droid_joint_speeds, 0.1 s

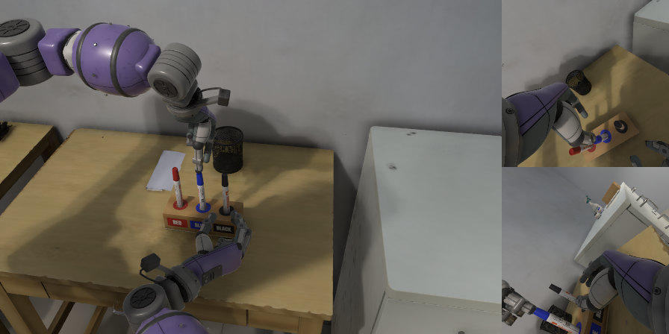R joints 90 29 -101 109 139 70 16, 550 57 840, 57 82 0, 82 -57 -5, 25, tips 15 26 124, 23 66 125, 7 67 125, -10 40 66. L joints 133 39 -95 96 76 -93 102, 571 165 903, -18 -20 -96, -67 -69 27, 20, tips 14 -20 125, 15 -66 125, 7 -43 74, -10 -40 66. Torso joints 315. Base. Camera 279 -439 1428, 43 64 -63, 83 -56 0

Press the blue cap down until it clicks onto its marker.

[0.00, 0.00, 0.00, 0.00, 0.00, 0.00, 0.00, 0.73, 0.000, 0.000, 0.000, 0.000, 0.000, 0.000, 0.000, 0.000, 0.000, 0.000, 0.000, 0.000, 0.00, 0.00, 0.00, 0.00, 0.00, 0.00, 0.00, 0.95, 0.010, -0.018, -0.012, 0.000, 0.000, 0.000, 0.000, 0.000, 0.000, 0.000, 0.000, 0.000, 0.000, 0.000, 0.000, 0.00]
